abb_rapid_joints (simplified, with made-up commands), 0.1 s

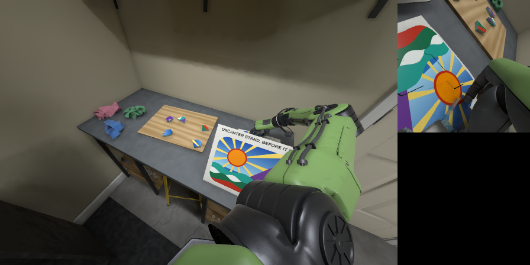R joints -51 89 49 48 55, 323 -706 43, 14 -23 -96, 85 53 0, 27, tips 15 18 124, 14 74 125, 6 45 63, -10 42 56. Torso joints 699. Base. Head -40 45. Camera 124 -71 638, 54 -45 -72, -64 -77 0
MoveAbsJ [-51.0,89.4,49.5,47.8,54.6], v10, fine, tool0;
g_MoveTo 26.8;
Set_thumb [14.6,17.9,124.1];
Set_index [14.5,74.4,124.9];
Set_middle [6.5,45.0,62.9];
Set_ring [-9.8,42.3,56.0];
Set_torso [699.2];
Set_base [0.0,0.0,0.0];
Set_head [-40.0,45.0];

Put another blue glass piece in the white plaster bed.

MoveAbsJ [-51.1,89.5,49.9,47.5,54.7], v20, fine, tool0;
g_MoveTo 11.8;
Set_thumb [15.1,29.8,122.4];
Set_index [16.0,63.3,123.3];
Set_middle [6.5,45.0,62.8];
Set_ring [-9.8,41.5,56.4];
Set_base [-0.1,0.0,0.0];
Set_head [-39.8,45.0];
